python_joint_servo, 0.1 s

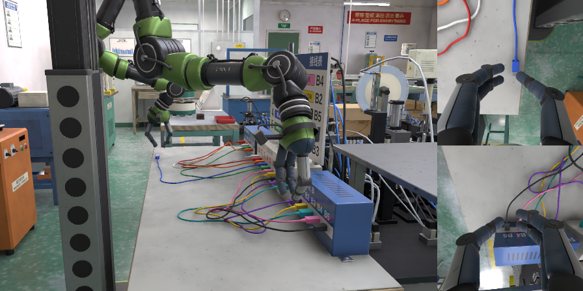R joints 42 9 82 -24 -65 -134, 416 -567 133, 0 9 -100, -12 99 9, 19, tips 0 -19 145, 12 18 147, -12 17 147. L joints 4 -37 108 -5 -110 -8, 126 233 64, 1 0 -100, -100 7 -1, 19, tips 0 19 145, 12 -18 147, -12 -18 147. Torso joints 816. Base. Camera 183 -1253 383, 12 97 -22, 99 -12 0
right.servo_j([0.732, 0.163, 1.426, -0.422, -1.134, -2.332])
right.gripper.move(0.019)
right.move_thumb(0.000, -0.019, 0.145)
right.move_index(0.012, 0.018, 0.147)
right.move_middle(-0.012, 0.017, 0.147)
left.servo_j([0.062, -0.650, 1.885, -0.093, -1.915, -0.134])
left.gripper.move(0.019)
left.move_thumb(0.000, 0.019, 0.145)
left.move_index(0.012, -0.018, 0.147)
left.move_middle(-0.012, -0.018, 0.147)
torso.move(0.816)
base.move(0.000, 0.000, 0.000)

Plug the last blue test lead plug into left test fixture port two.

right.move_thumb(0.000, -0.018, 0.145)
left.servo_j([0.061, -0.657, 1.858, -0.055, -1.901, -0.058])
left.move_thumb(0.000, 0.018, 0.145)
